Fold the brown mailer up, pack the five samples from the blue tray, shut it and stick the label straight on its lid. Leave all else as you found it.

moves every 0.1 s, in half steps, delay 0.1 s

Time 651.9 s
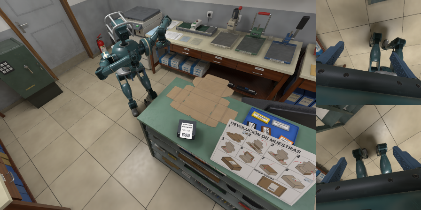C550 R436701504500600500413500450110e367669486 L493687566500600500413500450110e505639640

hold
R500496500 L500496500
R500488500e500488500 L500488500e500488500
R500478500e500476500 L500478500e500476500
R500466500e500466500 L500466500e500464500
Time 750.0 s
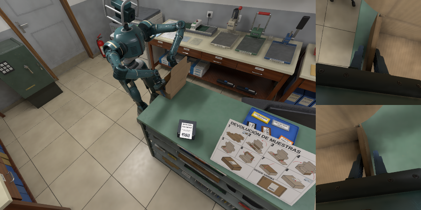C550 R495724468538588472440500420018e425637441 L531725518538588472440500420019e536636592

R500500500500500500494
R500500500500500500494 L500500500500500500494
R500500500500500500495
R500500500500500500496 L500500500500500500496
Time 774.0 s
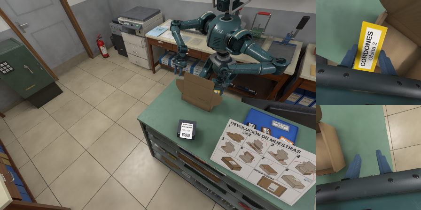C550 R523699501479594472420500560036e523632589 L588706443494598483407501537049e661642434

L423500553502536500500
L421500555500528502500e403480488
L421508555500518502500e396478493
L432536546500510500500
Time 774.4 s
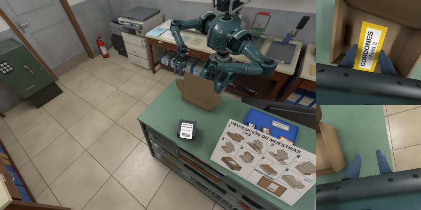C550 R523699501479594472420500560036e523632589 L569707456490598486419500558049e640638431

L449568534
L474592519
L491598505
L502578498
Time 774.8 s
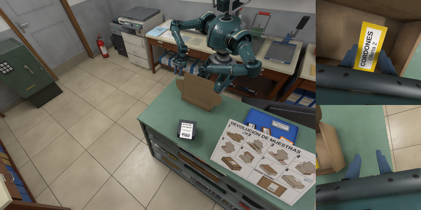C550 R523699501479594472420500560036e523632589 L562721461490599486420501560049e626643432

L502550498500500502514
L500524500
Le498496500
hold
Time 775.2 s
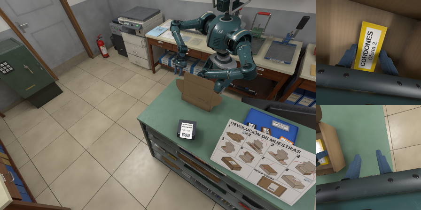C550 R523699501479594472420500560036e523632589 L562730461489598486420500560063e625645432

hold
hold
hold
L502460498
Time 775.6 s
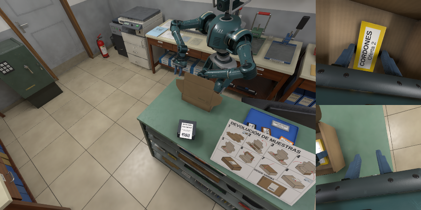C550 R523699501479594472420500560036e523632589 L562730461489598486420500560063e625644432

L504414497
L502392498
L509398495
L531422478500498500500
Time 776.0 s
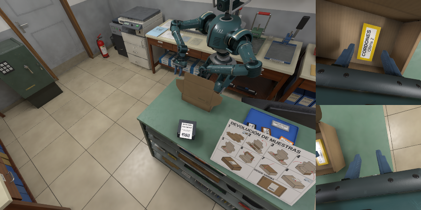C550 R523699501479594472420500560036e523632589 L563709460489598486420500560063e631639431

L559450459
L579476447500496500500
L586494442500494500504
L586502440500494500500
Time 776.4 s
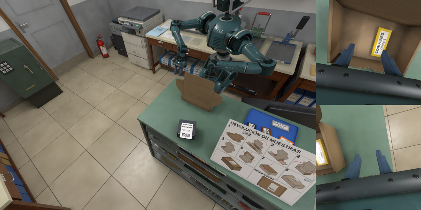C550 R523699501479594472420500560036e523632589 L580704449489598486418499557067e653640432

L586504438500494498500
L588504438500494498500e606526541
L588504440500494500504e601530549
L586502440498494500500e594532554
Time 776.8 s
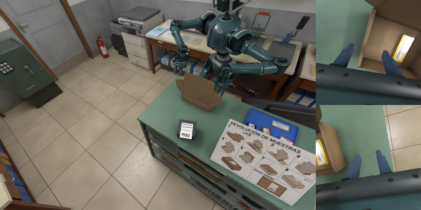C550 R523699501479594472420500560036e523632589 L599705436490598486415499553071e677646441

L586502438498494500503
L584504438
L584504436500494498500
L581502429498494498500e545512544
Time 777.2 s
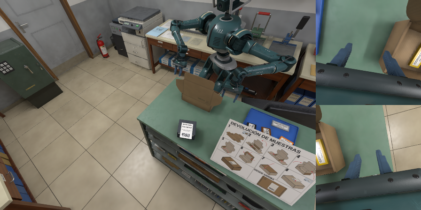C550 R523699501479594472420500560036e523632589 L615705425491599486414499551074e692650453

L577502427498494500504e534510536
L575504427500494500500e523508527
L576504425500494500500e519504523
L574504424498494500500e512504516
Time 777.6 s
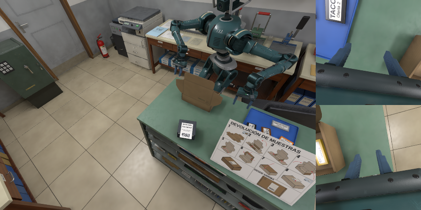C550 R523699501479594472420500560036e523632589 L634706407491599485411499546078e698652459

L576502425498494500500e507502509
L576502425498494500500e502502502
L575504427498494498500e498500498
L573504426498494498500e493498491
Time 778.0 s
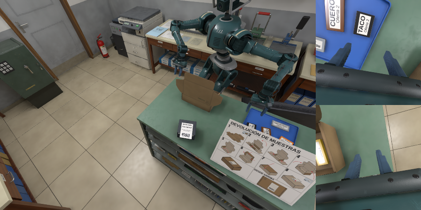C550 R523699501479594472420500560036e523632589 L648706393492599485410499543078e699652460

L574502424498494500500e486498482
L576502425498494500500e482500480
L569502430
L544502457
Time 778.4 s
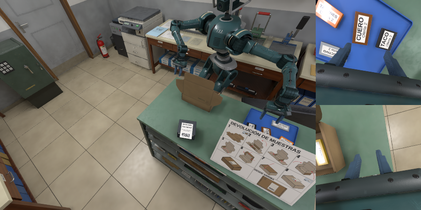C550 R523699501479594472420500560036e523632589 L664707378492599485408499540078e695652456

L514500484498498500500
hold
hold
hold
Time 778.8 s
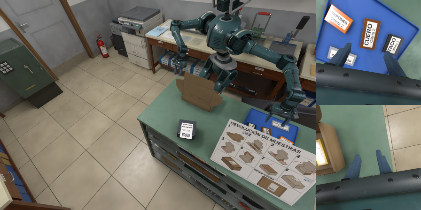C550 R523699501479594472420500560036e523632589 L666707376493598484408500539078e694651456

hold
L490534485500498498497
L481568472500496498500
L483584474500494500500
L492584485
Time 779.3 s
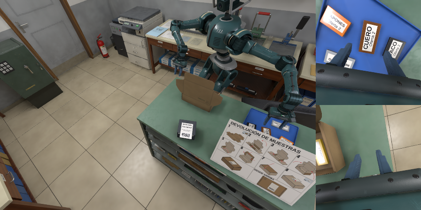C550 R523699501479594472420500560036e523632589 L663716372494599484407500538075e689652451

L499566494
L498546498
L500524500
Le500508502
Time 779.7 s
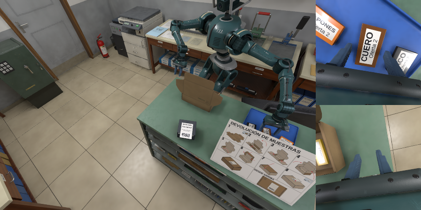C550 R523699501479594472420500560036e523632589 L663729371494598484407500536075e686654449

hold
L500500502500498500497
hold
L500500500500500500497
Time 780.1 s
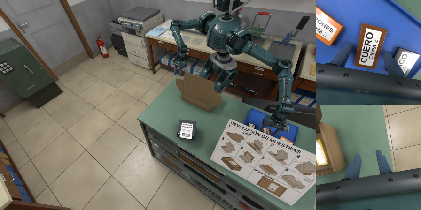C550 R523699501479594472420500560036e523632589 L663730371494598484407500536072e687654449

hold
L500500500500500500497
hold
L500500500500500500497
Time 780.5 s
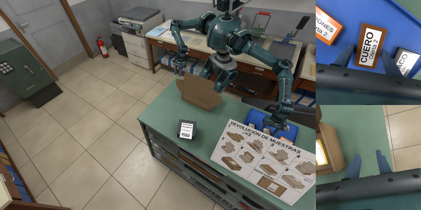C550 R523699501479594472420500560036e523632589 L663730371494598484407500536066e687654449

hold
L500500500500500500497
hold
L500500500500500500497
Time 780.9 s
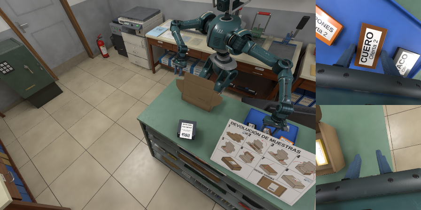C550 R523699501479594472420500560036e523632589 L663730371494598484407500536060e687654449

hold
L500500500500500500497
hold
L500500500500500500497
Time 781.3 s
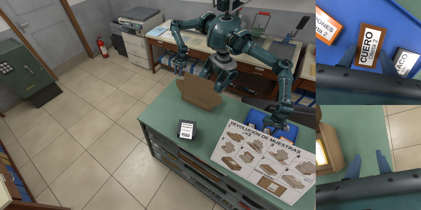C550 R523699501479594472420500560036e523632589 L663730371494598484407500536054e687654449

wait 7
L493458509
L481420520500502500500
L460422544500506500500
L438446563502508500500e529500528
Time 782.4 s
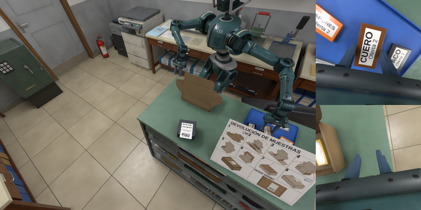C550 R523699501479594472420500560036e523632589 L659717376493598483407500538054e691652453

L427460572502508500500
L423466573502508500500
L424470577502508500500
L424474579500508500500
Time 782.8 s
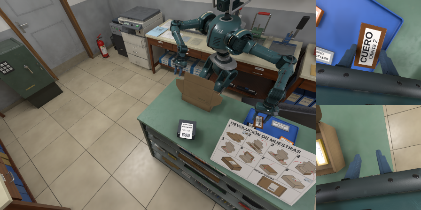C550 R523699501479594473420500560036e523632589 L645710389493598484409500542054e695651456

L427480584502508500500e507500507
L429486588502508502500e503506504
L431490588502510500500e498504498
L431492588502510500500e489498489
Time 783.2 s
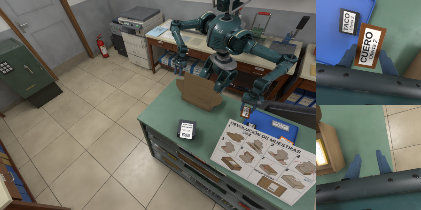C550 R523699501479594473420500560036e523632589 L629707406492598484412500547054e696651457

L429494588502508500500e480494479
L427494586502508500500e475494473
L422496579502510500500
L417498572502508500500
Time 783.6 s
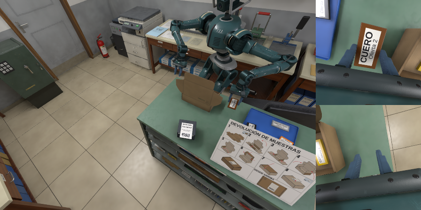C550 R523699501479594472420500560036e523632589 L612705426491598485416500554054e690649451

L411498566502508500500
L408500563502508500500
L408502563502508500500
L412508560500506500500
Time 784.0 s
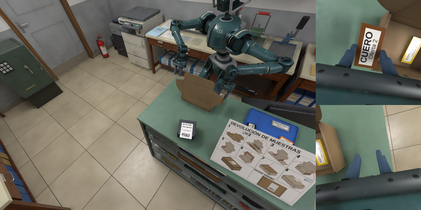C550 R523699501479594472420500560036e523632589 L595705438490599486418500558054e672644438

L425534549
L445566536
L472592519
L489600505
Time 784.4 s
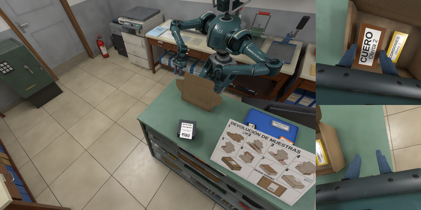C550 R523699501479594472420500560036e523632589 L580715448490598486420501559054e654642432

L500580500e475506493
L502550498500500502514e484502498
L500520498
L502508500
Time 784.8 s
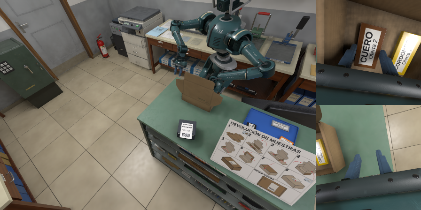C550 R523699501479594472420500560036e523632589 L580730448489598486419500559066e649643432

hold
L500500498
hold
hold
hold
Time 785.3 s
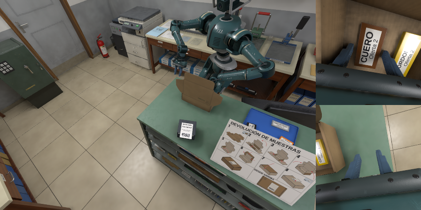C550 R523699501479594472420500560036e523632589 L580730448489598486420500559068e649643432

L500456500
L502412500
L504394500
L511402495502498498500
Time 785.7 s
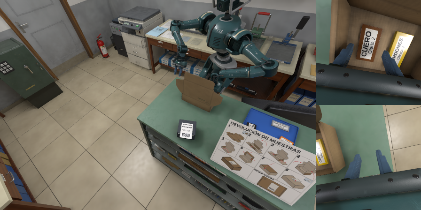C550 R523699501479594472420500560036e523632589 L580715448489598485419500559068e655642433

L531426480502484498500
L557454463500472500500
L574480453500466500500
L579496447500464498500e580524536
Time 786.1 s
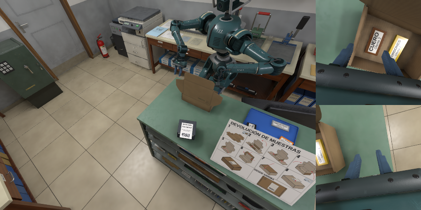C550 R523699501479594472420500560036e523632589 L593704440492598484409499542068e669643437

L581504445500464498500
L579504445500464500497
L581504445500464500500
L581504447500464500500
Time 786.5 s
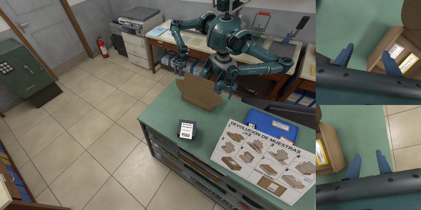C550 R523699501479594472420500560036e523632589 L610705428496598483401499516065e685648446

L582504452500464498500e551520545
L584504454500464498500
L584504454500464500500
L588504456500464500497
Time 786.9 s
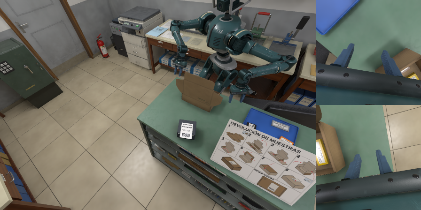C550 R523699501479594472420500560036e523632589 L628705418501599483401500489062e695651456

L588502456500464500500e533514542
L586502456498464498500
L584504456498464498500
L586504456500464500500
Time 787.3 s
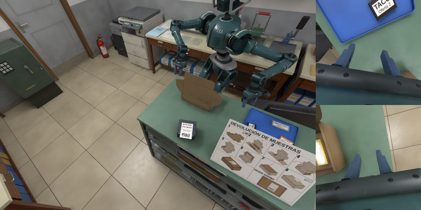C550 R523699501479594472420500560036e523632589 L645706411506598484406500466062e701653464

L586502456500464500500e515508524
L586502456500464500500
L586502456500464500500
L588504456500466500500
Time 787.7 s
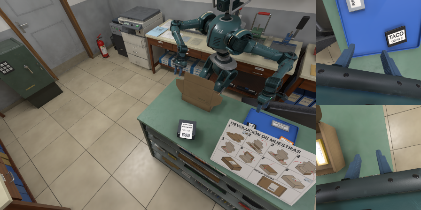C550 R523699501479594472420500560036e523632589 L663706401509599486418500442062e704654468

L586504456500466498500
L586502456500464498500e497504496
L584502456498464500500
L580504459498466500500
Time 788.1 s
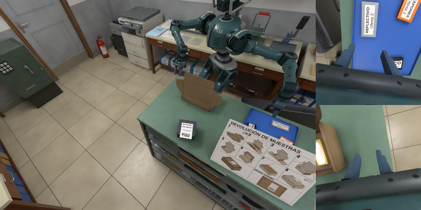C550 R523699501479594472420500560036e523632589 L684707391513599489439500421062e703654467

L551502476500480498500
hold
L500498498498500500500
hold
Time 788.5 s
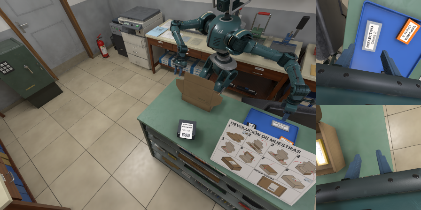C550 R523699501479594472420500560036e523632589 L688707389514599490444500417062e703654466

L500506498500500500497
L505534489500498500500
L513566477500496500500
L513582479
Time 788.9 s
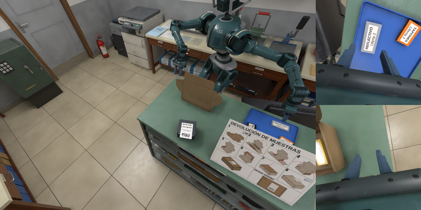C550 R523699501479594472420500560036e523632589 L690714387514599491445500417059e701655464

L505582489500498500500
L500566496
L500546498e491520495
L500524500e496514501
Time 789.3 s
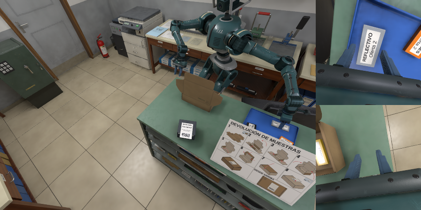C550 R523699501479594472420500560036e523632589 L691728385514599491446500416059e698659462

hold
hold
L500500500500500500497
hold
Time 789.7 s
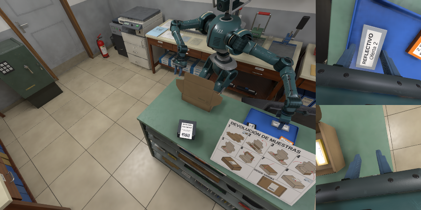C550 R523699501479594472420500560036e523632589 L691729385514599491446500416056e698660462

L500500500500500500497
hold
L500500500500500500497
hold
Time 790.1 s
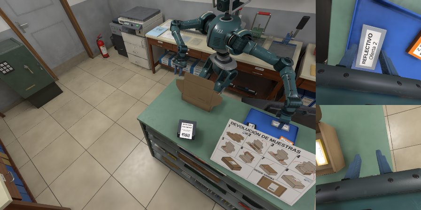C550 R523699501479594472420500560036e523632589 L691729385514599491446500416050e698660462

L500500500498500500497
hold
L500500500500500500500
hold
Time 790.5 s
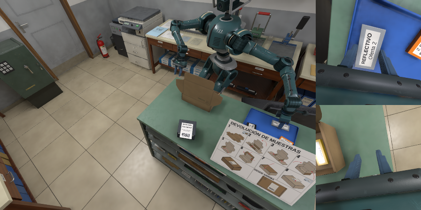C550 R523699501479594472420500560036e523632589 L691729385514598490446500416049e698660462

hold
L489460505500502500500
L476424511500506500500
L454432527500518500500
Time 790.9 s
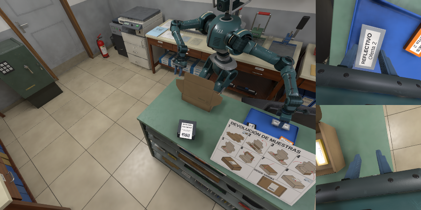C550 R523699501479594472420500560036e523632589 L687719387514598489443499418049e700657464

L435462536500530500500
L424480541500536498500e512500518
L422484543500538500500
L420486543502538500500
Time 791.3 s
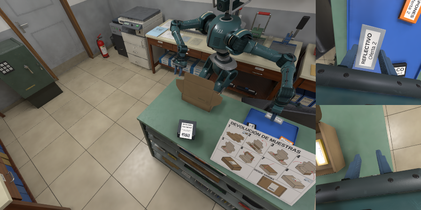C550 R523699501479594472420500560036e523632589 L671715396511598486423500436049e703656467

L422486543502538500500
L420486543500538500500
L422486543500538500500e497502496
L422486543500538500500
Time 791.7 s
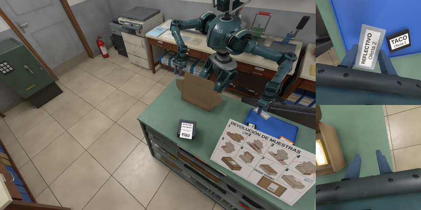C550 R523699501479594472420500560036e523632589 L655712405507598484408500460049e703655467

L420486541500538500500
L420486541502538500500
L422486543502538502500
L422486543500538502500e481500475
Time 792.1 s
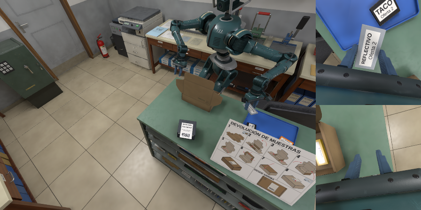C550 R523699501479594472420500560036e523632589 L638709413502598483401500488049e700653463

L422486543500538500500
L422486541500538500500
L422488543500538500500
L422488545500538500500
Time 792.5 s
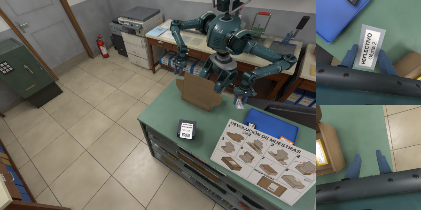C550 R523699501479594472420500560036e523632589 L621706422498598482401500516049e695651456

L422490545500538500500e459492459
L424494545500536500500e455492458
L426496547500536500500e451486458
L425498549502538500500e447486459
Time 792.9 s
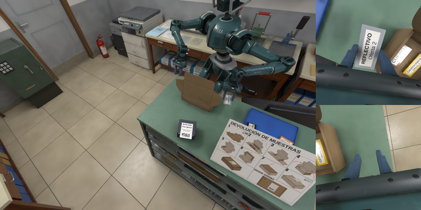C550 R523699501479594473420500560036e523632589 L606705431494598483408501539049e684649446

L423498551502538502500
L421498553500530502500
L421506555500520500500
L423526551
